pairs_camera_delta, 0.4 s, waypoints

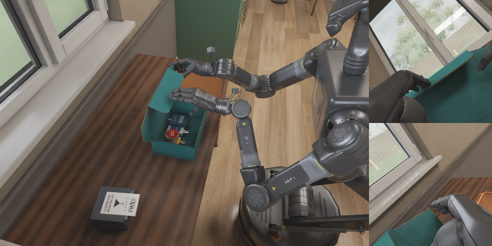R -43 -219 1130, -90 43 8, -27 -70 67, 96, tips 15 -13 123, 21 106 124, 4 106 126, -13 107 122, -28 101 104. L -5 -76 995, -77 26 58, 58 66 48, 96, tips 15 12 123, 21 -102 125, 4 -106 126, -13 -106 121, -28 -104 102. Base. Camera 1590, -2 -69 -73

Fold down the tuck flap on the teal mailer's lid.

R: position x=+1 y=+0 z=+1 rotation rx=+0.0 ry=+0.0 rz=-0.1 thumb thumb_x=+0 thumb_y=+0 thumb_z=+1 index index_x=+0 index_y=+0 index_z=+0 middle middle_x=+0 middle_y=+0 middle_z=+0 ring ring_x=+0 ring_y=+0 ring_z=+0 little little_x=-1 little_y=+3 little_z=-2 | L: position x=-2 y=+6 z=+8 rotation rx=-4.1 ry=+11.0 rz=-10.3 thumb thumb_x=+0 thumb_y=+0 thumb_z=+0 index index_x=-1 index_y=+1 index_z=+1 middle middle_x=+0 middle_y=+0 middle_z=+0 ring ring_x=+0 ring_y=+0 ring_z=+1 | base forward=+0 left=+0 turn_left=+0.0
